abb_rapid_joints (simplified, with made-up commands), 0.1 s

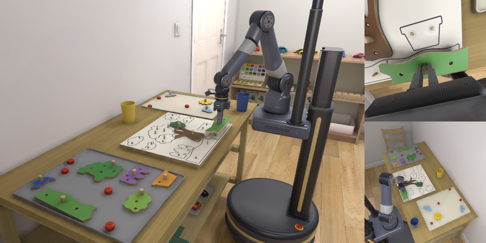R joints -52 34 103 0 43 -131, 301 305 895, 0 0 -100, 5 -100 0, 14. Torso joints 514. Base. Camera -90 1579 1449, 40 -83 -39, -90 -43 1
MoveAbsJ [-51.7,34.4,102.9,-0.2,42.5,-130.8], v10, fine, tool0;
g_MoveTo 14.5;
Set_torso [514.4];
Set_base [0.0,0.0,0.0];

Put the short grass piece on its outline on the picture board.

MoveAbsJ [-51.8,35.3,103.1,-0.2,41.4,-130.8], v50, fine, tool0;
g_MoveTo 0.0;
Set_base [0.1,-0.1,0.0];
